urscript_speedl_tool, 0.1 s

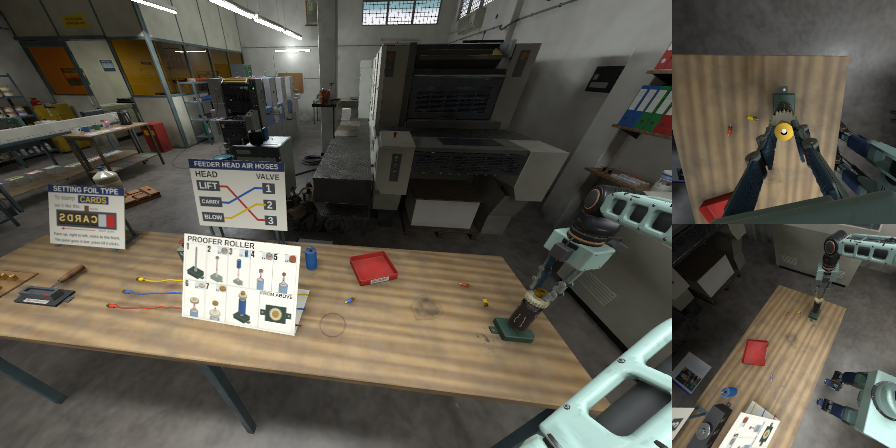R 591 511 422, 0 100 0, 16 0 -99, 28. Base. Camera 729, 0 56 83, 100 0 0

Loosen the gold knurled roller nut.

speedl(in_tool([0.000, 0.000, 0.000, 0.01, 0.00, -0.42]), a=5)
rq_move(253)
set_base([0.000, 0.000, 0.00])
